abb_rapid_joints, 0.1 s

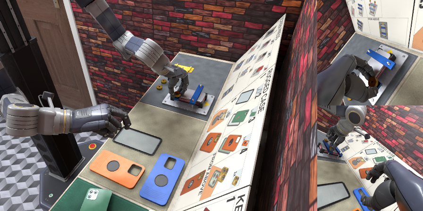R joints 55 -6 -33 116 57 -77 -61, 437 -140 142, 39 35 -85, 63 56 53, 37, tips 15 20 125, 24 73 125, 6 73 125, -10 40 66, -21 39 59. L joints 14 34 -52 86 -12 -114 94, 495 171 68, 0 0 -100, -39 -92 0, 24, tips 15 -27 125, 24 -67 126, 6 -66 126, -10 -40 66, -21 -39 59. Torso joints 609. Base. Camera 755 -508 635, -34 67 -66, 90 42 -3
T_ROB_R: MoveAbsJ [55.3,-6.3,-32.7,116.4,57.3,-76.8,-61.0], vmax, fine, tool0;
T_ROB_R: g_MoveTo 37.4;
T_ROB_R: Set_thumb [15.2,20.2,124.7];
T_ROB_R: Set_index [23.7,72.7,125.2];
T_ROB_R: Set_middle [6.0,72.6,125.2];
T_ROB_R: Set_ring [-9.7,40.1,66.4];
T_ROB_R: Set_little [-21.0,38.7,59.4];
T_ROB_L: MoveAbsJ [14.2,33.8,-51.7,86.2,-11.6,-114.0,93.6], vmax, fine, tool0;
T_ROB_L: g_MoveTo 24.1;
T_ROB_L: Set_thumb [14.6,-27.1,125.0];
T_ROB_L: Set_index [24.1,-66.6,125.7];
T_ROB_L: Set_middle [6.1,-65.7,125.6];
T_ROB_L: Set_ring [-10.2,-40.0,66.0];
T_ROB_L: Set_little [-21.3,-38.8,59.2];
Set_torso [608.9];
Set_base [0.0,0.0,0.0];

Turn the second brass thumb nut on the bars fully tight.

T_ROB_R: g_MoveTo 37.1;
T_ROB_R: Set_thumb [15.3,20.3,124.7];
T_ROB_R: Set_ring [-9.8,40.9,66.0];
T_ROB_R: Set_little [-20.7,38.8,59.4];
T_ROB_L: MoveAbsJ [14.3,33.8,-51.7,86.2,-11.6,-113.9,93.5], vmax, fine, tool0;
T_ROB_L: g_MoveTo 5.8;
T_ROB_L: Set_thumb [15.1,-31.0,124.0];
T_ROB_L: Set_index [24.1,-63.1,125.7];
T_ROB_L: Set_middle [6.1,-62.8,125.1];
T_ROB_L: Set_ring [-10.3,-40.0,66.1];
T_ROB_L: Set_little [-21.0,-38.8,59.1];
